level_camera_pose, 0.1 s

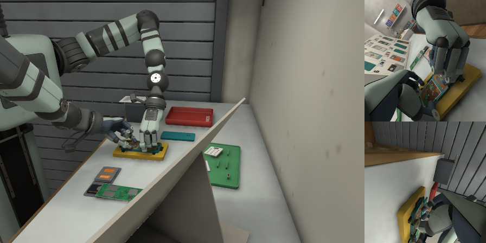R -150 348 615, 77 63 -11, 15 -1 99, 13, tips 12 21 104, 12 57 105, 6 37 62, -8 33 55. L -99 358 607, 0 100 0, 14 0 99, 26, tips 13 -13 91, 13 -66 92, 5 -36 63, -8 -34 56. Base. Camera 376, 0 41 91, 100 -1 0
R462587404577563489515499599013t500500500i500500500m500500500r500500500 L475589402500600500514500599026t500500500i500500500m500500500r500500500 B500500500

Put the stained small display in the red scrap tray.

R462588403576564488515500599014i501503500m500500499r500500499 L476591402500600500514500599026i500499500
